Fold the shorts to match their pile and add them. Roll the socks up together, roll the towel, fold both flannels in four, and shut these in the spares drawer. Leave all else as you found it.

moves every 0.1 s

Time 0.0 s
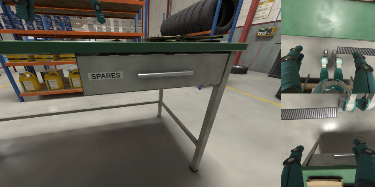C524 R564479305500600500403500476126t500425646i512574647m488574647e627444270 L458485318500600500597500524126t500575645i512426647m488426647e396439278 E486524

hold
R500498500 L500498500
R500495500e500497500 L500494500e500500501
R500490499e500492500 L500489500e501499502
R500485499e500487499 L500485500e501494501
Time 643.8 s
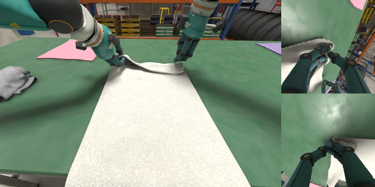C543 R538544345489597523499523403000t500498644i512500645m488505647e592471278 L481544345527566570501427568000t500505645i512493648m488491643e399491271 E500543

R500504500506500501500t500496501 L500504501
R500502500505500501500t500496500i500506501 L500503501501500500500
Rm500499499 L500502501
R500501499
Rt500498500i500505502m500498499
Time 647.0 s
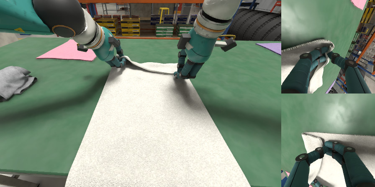C543 R533548321495594534499534406000t500494640i512499643m488498644e600471274 L481545345527566570501427568000t500505645i512493648m488491643e400492270 E500543

R499500508t500503499i500498499m500497498 L500496501
R499500510t500497502i500503502m500501501 L500494502
R500500511t500494503i500505502m500504502 L500494502
R500500512t500503499i500498499m500497498 L500495502
R500500513t500512494i500490495m500490494 L500495502
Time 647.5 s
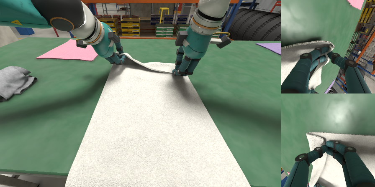C543 R533548327495594534499534406000t500491642i512503645m488501645e598471275 L481542346527566570501427568000t500505645i512493648m488491643e400490271 E500543

R500500513t500517491i500487493m500487492 L499495503
R500500513t500515493 L500496503
R500500514m500488494 L500497503
R500500515 L500497503
R500499515 L500497504
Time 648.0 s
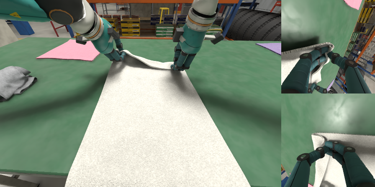C543 R533548335495594534499534406000t500496641i512500643m488499644e595472276 L481540348527566570501427568000t500505645i512493648m488491643e400489272 E500543

R500499515t500513493i500489494 L500498505
R500499515e492498504 L501498505
R500500515e491498504 L500498505
R500499516 L500499505
R500500516m500487493 L500500505
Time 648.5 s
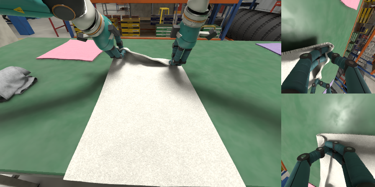C543 R533548343495594534499534406000t500496641i512500643m488499644e591472278 L481539351527566570501427568000t500505645i512493648m488491643e401488273 E500543

R500500516 L500499505
R500499515 L500499506499500500500
R500499515502500500500 L500500506496499501500
R500500515504500500500 L500500506494499502500
R500500514505500500500 L500501506492499502500
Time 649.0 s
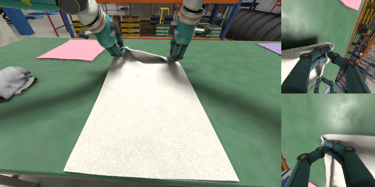C543 R533548352495593537499537407000t500496641i512500643m488499644e586473280 L481539354526570567501430572000t500505645i512493648m488491643e404486275 E500543

R500500514505500500500 L501502505491498502500
R500501514505500500500 L501503505491498503500e513488510
R500501513505500500500 L500504505491498503500
R500500512505500500500 L500504506491498502500
R500499512505500500500 L500504505491498502500
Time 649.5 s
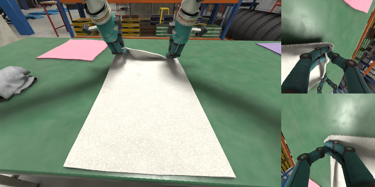C543 R533547360495589545499545411000t500496641i512500643m488499644e584474281 L481541356520581555501444583000t500505645i512493648m488491643e411481279 E500543

R500500511505500500500 L500505504492499502500
R500501511504500500500 L501505505493499502500
R500500510504500500500 L501506504493498502500
R500499509504500500500 L500504503494499502500
R500500505 L500502502
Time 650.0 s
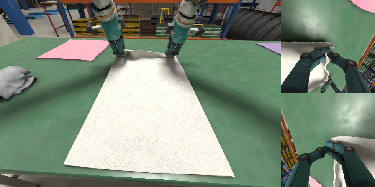C543 R533547366495585552499552414000t500496641i512500643m488499644e582476281 L481544358516589543501456590000t500505645i512493648m488491643e418480282 E500543

hold
hold
hold
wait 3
R499494497
R498487494t500506497i500496498m500496497
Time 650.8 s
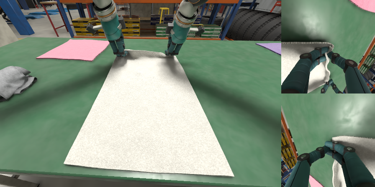C543 R533546365495585552499552415000t500496641i512500643m488499644e582475281 L481544358516589543501456590000t500505645i512493648m488491643e419480282 E500543

R497484492t500491502i500512502m500512501
R496485490t500480504i500517502m500520502
R496487490t500480504i500523502m500525502
R496489490499500500500t500484503i500518502m500519502
R496492489494500500500
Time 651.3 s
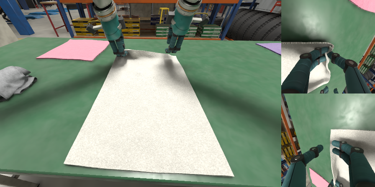C543 R531539360495585552499552415027t500477645i512520646m488521646e586471281 L481544358516589543501456590000t500505645i512493648m488491643e419480282 E500543

R495494489489500500500
R495496490487501500500
R495497489487500500500
R494497489487500500500
R495497489487500500500
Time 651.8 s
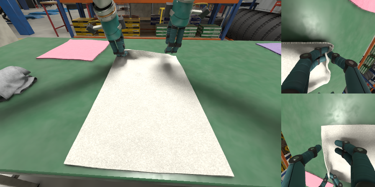C543 R528536354495595531499531405034t500474646i512525647m488525647e581468282 L481544358516589543501456590000t500505645i512493648m488491643e419480282 E500543

R495497489487500500500
R495498490487500499500
R495499490488500499500
R495499490489500500500
R496500492490500500500
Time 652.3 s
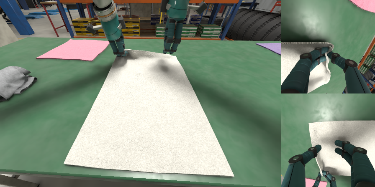C543 R525535347495600508499508400035t500474646i512525647m488525647e573468284 L481544358516589543501456590000t500505645i512493648m488491643e419480282 E500543

R497500493492500500500
R498500496495500500500
hold
hold
hold
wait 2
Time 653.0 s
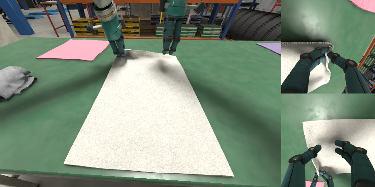C543 R524535345495600500499500400035t500474646i512525647m488525647e570469285 L481544358516589543501456590000t500505645i512493648m488491643e419480282 E500543

L499500498 B501500500
L498500496 B504499500
R500500500 L497500494 B507498500
L498501492 B509497499
L497501489499499500500 B511497499
